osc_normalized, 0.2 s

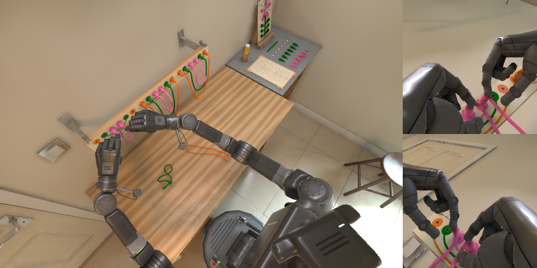R 667 8 457, 71 65 -28, -1 39 92, 7, tips 15 30 125, 16 61 125, 6 43 74, -10 40 66, -21 39 59. L 666 65 458, 71 -65 -27, 1 39 -92, 8, tips 16 -30 124, 16 -62 125, 6 -43 74, -10 -40 66, -22 -39 59. Base. Camera 209 109 1100, 32 -35 -88, -77 -64 -2

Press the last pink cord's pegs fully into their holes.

[0.034, -0.001, 0.002, 0.000, 0.000, 0.000, 0.83, 0.000, 0.000, 0.000, -0.006, 0.008, 0.003, 0.000, 0.000, 0.000, 0.000, 0.000, 0.000, 0.000, 0.000, 0.000, 0.028, 0.005, -0.001, 0.000, 0.000, 0.000, 0.82, 0.000, 0.000, 0.000, 0.000, 0.000, 0.000, 0.000, 0.000, 0.000, 0.000, 0.000, 0.000, 0.000, 0.000, 0.000, 0.000, 0.000, 0.000]
